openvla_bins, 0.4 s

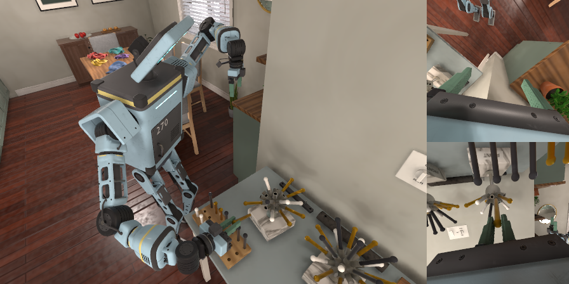R 77 289 787, 75 -30 59, -66 -36 66, 16. L 118 -277 1144, 6 77 64, 39 -61 69, 110. Base. Camera 1742, -6 -77 -64

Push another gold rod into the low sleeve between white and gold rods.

170 126 142 156 124 122 0 128 128 128 128 128 128 255 128 128 128
